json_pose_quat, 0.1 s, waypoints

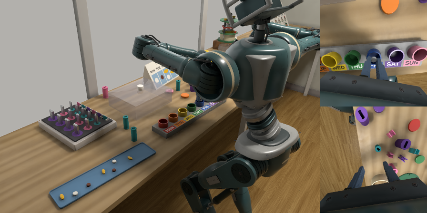R 301 -415 152, 0 0 -100, 94 34 0, 54. L 275 19 67, 0 -1 -100, -17 -98 1, 15. Base. Camera -516 896 685, 68 -54 -50, -62 -79 0
{"right": {"position": [0.301, -0.415, 0.152], "rotation": [0.001, -0.574, -0.819, 0.001], "gripper": 0.054}, "left": {"position": [0.275, 0.019, 0.067], "rotation": [0.005, 0.996, -0.087, -0.002], "gripper": 0.015}, "base": [0.000, 0.000, 0.000]}

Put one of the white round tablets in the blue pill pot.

{"right": {"position": [0.300, -0.415, 0.152], "rotation": [0.000, -0.577, -0.817, 0.001]}, "left": {"position": [0.275, 0.019, 0.064], "rotation": [0.004, 0.997, -0.083, -0.001], "gripper": 0.010}, "base": [0.001, 0.000, 0.000]}
